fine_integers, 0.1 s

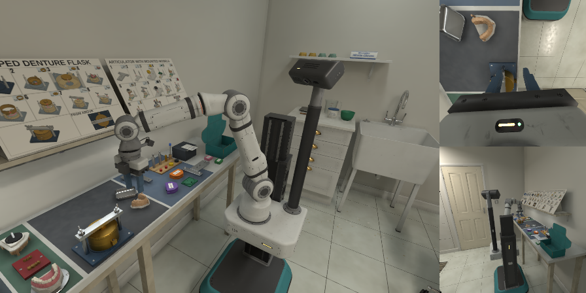R 465 -319 187, 0 0 -100, -11 99 0, 44. Base. Camera 873 263 645, -79 -46 -40, -52 85 4
46450,-31854,18715,1710,-31362,48,4416,0,0,0

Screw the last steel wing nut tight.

done
